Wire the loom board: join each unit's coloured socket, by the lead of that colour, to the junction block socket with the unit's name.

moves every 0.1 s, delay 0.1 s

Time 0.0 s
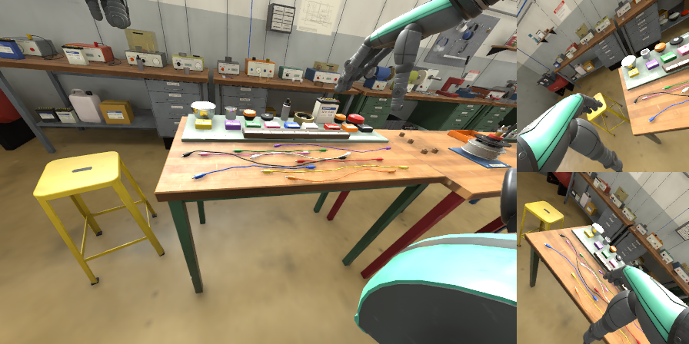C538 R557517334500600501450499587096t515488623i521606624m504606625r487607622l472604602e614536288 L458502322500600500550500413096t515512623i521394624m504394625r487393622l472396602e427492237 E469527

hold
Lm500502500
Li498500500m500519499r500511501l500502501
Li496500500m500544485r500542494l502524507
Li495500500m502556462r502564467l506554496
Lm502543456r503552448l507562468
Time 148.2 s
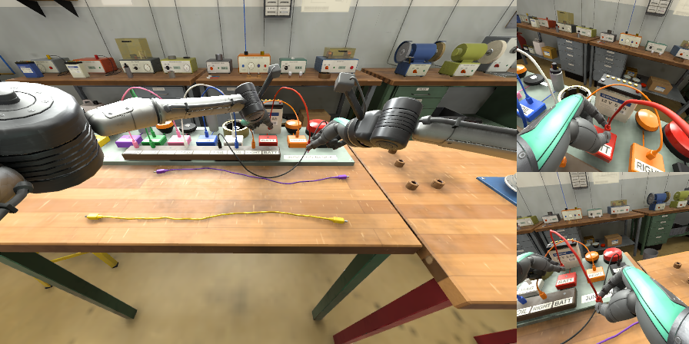C540 R541565353444575536550495586000t513536625i516558626m506544567r490542559l478541554e619530257 L513568391557571541559498420001t513466624i516445626m507455563r490457556l478458551e441527290 E500527

L498513502t502495499i501506498m500501503r500501502l501501502
L499507500t502494499r500501503l501501503
Lm500501503
Lr500500502
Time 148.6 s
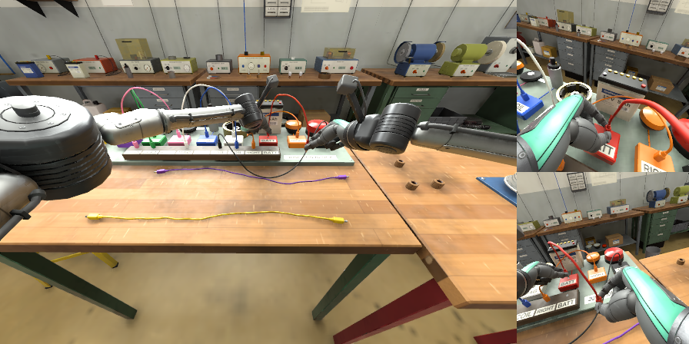C540 R540565353441571538551496586000t513536625i516558626m506544567r490542560l478541555e620531257 L512574393557571541559499420002t514467625i516445626m507456565r490458558l478459553e442531290 E500527

hold
hold
L499500500
L499500500501500499500
L499501500
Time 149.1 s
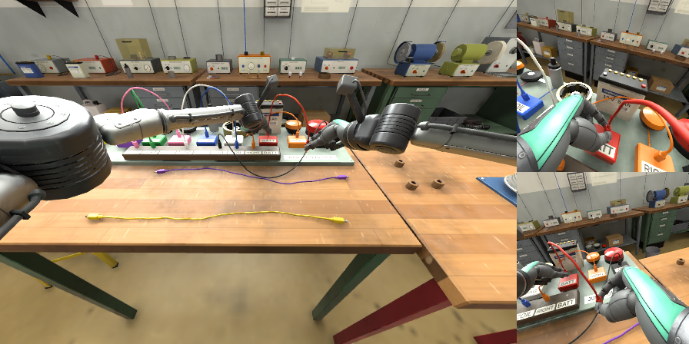C540 R540565353441571538551496586000t513536625i516558626m506544567r490542560l478541555e620531257 L512574393557571541560499420001t514467625i516445626m507456567r490458560l478460554e442531290 E500527

L499502499501500500500
L499503499
L500504500501499500500
L500504500
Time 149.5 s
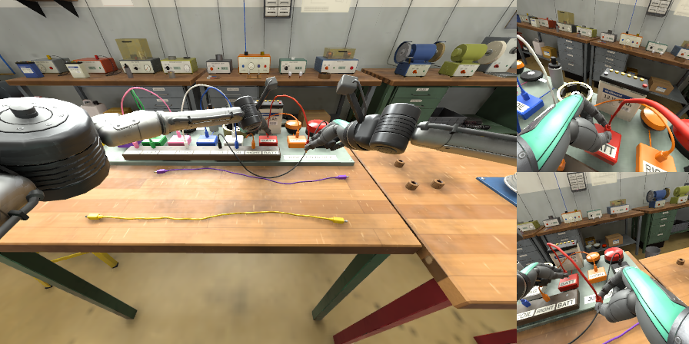C540 R540565353441571538551496586000t513536625i516558626m506544567r490542560l478541555e620531257 L511575393557571542560500420001t514467625i516445626m507456567r490458560l478460554e441531290 E500527

L500503500
hold
L500502500t501492498i501508498m500500501l500500501
Li501509497
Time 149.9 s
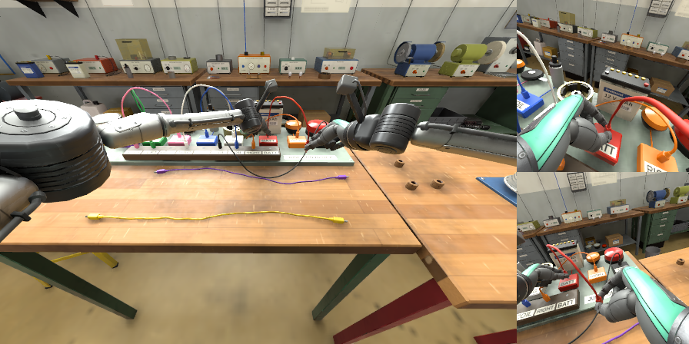C540 R540565353441571538551496586000t513536625i516558626m506544567r490542560l478541555e620531257 L511576393557570543560500420001t515467625i516445626m507456567r490458560l479460554e441532290 E500527

Lt501490497i501510497m500499499r500500499l500500499
Lt501489497i502511496m500499498r500500498l500499498
L501502500t501485496i502514495
L501505500t502477492i504522491
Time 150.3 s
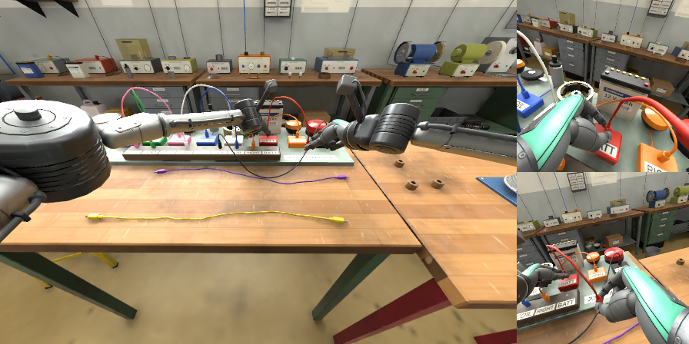C540 R540565353441571538551496586000t513536625i516558626m506544567r490542560l478541555e620531257 L511576393557570543560500420001t515467625i516445626m507456566r490458559l478459553e441532290 E500527

L501508500t503472489i505526487m500500498r500499499
L501510501i505527487r500499498l501500499
L501512501
L501514501m500500499
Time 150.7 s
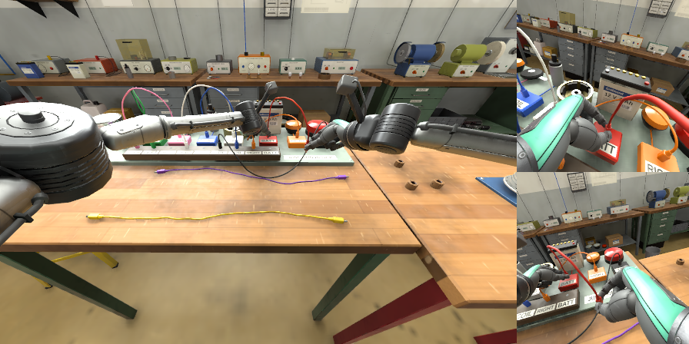C540 R540565353441571538551496586000t513536625i516558626m506544567r490542560l478541555e620532257 L511577393557570543560500420000t515466625i517446626m507455564r490457557l478459552e441533291 E500527

L501515501
hold
hold
hold
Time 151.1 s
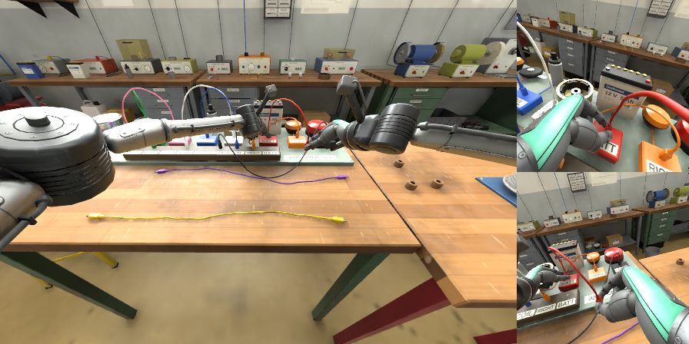C540 R540565354441571538551496586000t513536625i516558626m506544567r490542560l478541555e620532257 L511578393557570544560500420000t516466625i517446626m507455563r490457556l479459551e441534291 E500527

L500505500t502474490i504525488l500499500
L499501500t501477491i503522490e499495499
L499500500t501484494i502515493m500500502r500501502l500500501
Lt500496498i500500498m499501507r500503504l500501503
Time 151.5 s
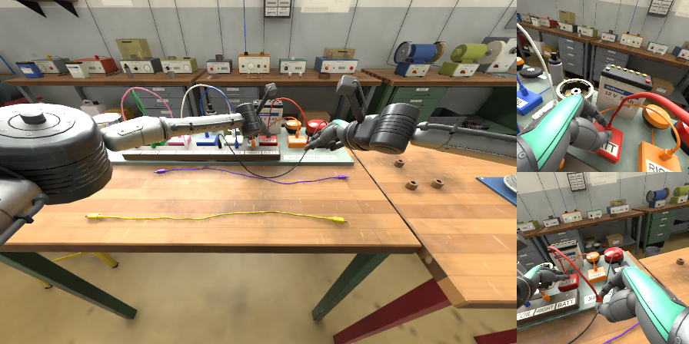C540 R540565353441571538551496586000t513536625i516558626m506544567r490542560l478541555e620532257 L511578393557570543560500420000t516466625i517446626m507455563r490457556l478458551e441533291 E500527

Lt499505499i498489499m499501509r500502508l501503506
Lt499507500i498488500m499501508r500501507l501502507
Lt499507500i498488500m500500505r500500505l500501506
Li499495500l500500504
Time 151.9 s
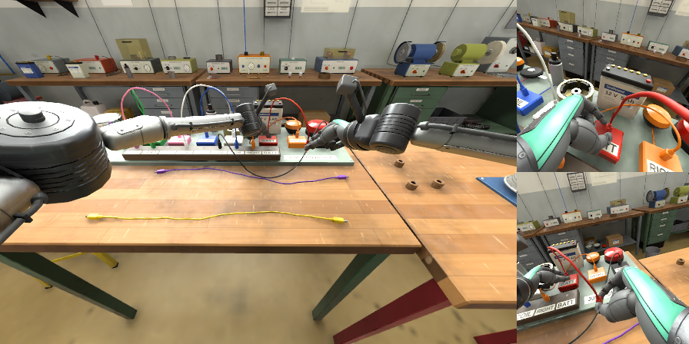C540 R540565353441571538551496586000t513536625i516558626m506544567r490542560l478541555e620531257 L511578393557570543560500420010t515471624i515436625m506457573r490460564l479461558e441532290 E500527

Lt500501500i500499500r500500501l500500504
Lr500500501
Li500501500
hold
Ll500500499
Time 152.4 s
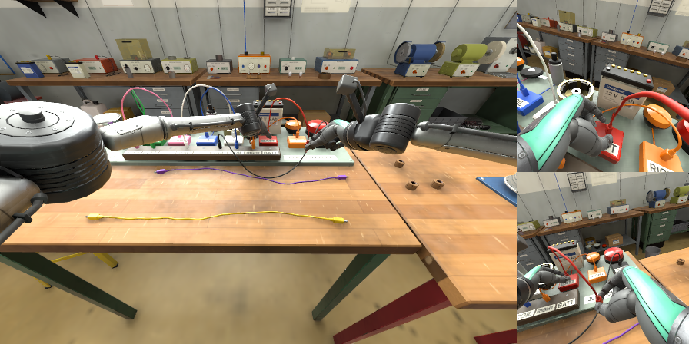C540 R540565353441571538551496586000t513536625i516558626m506544567r490542560l478541555e620531257 L511578393557570543560500420013t515473624i515433625m506456574r490460566l479461562e441532290 E500527

L500499499l500500498
L497495497
L494490495
R499498500 L492484492l500500499
